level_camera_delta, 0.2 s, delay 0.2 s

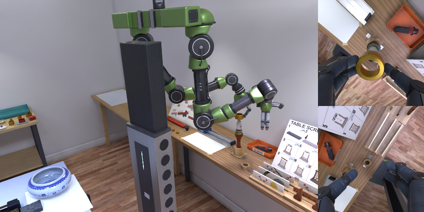R 523 619 1285, 1 100 1, -37 1 -93, 49, tips 0 -34 146, 12 33 147, -12 32 147. L 452 645 1507, -8 100 3, 93 9 -36, 43, tips 0 30 145, 12 -30 146, -12 -30 146. Base. Camera 1735, -3 34 94, 100 9 0

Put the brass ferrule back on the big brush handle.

R514500458499505501500t500500500i500500500m500500500 L500500500500500500485t500481495i500517496m500518495 B500500500
